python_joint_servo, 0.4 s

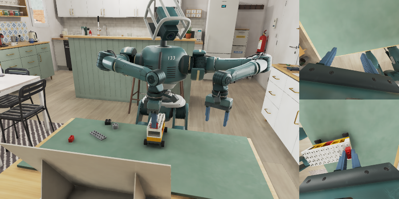R joints 102 3 -102 72 -76 84 -25, 491 37 128, 0 -1 -100, 100 3 0, 14. L joints 121 73 -123 124 -84 83 23, 359 310 108, -1 1 -100, -44 -90 0, 75. Torso joints 351. Base. Camera 1256 174 546, -91 -19 -36, -21 98 1
right.servo_j([1.776, 0.056, -1.775, 1.256, -1.320, 1.465, -0.436])
right.gripper.move(0.014)
left.servo_j([2.110, 1.266, -2.142, 2.169, -1.472, 1.452, 0.400])
left.gripper.move(0.075)
torso.move(0.351)
base.move(0.000, 0.000, 0.000)

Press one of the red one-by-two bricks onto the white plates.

right.servo_j([1.776, 0.056, -1.775, 1.257, -1.320, 1.465, -0.435])
right.gripper.move(0.026)
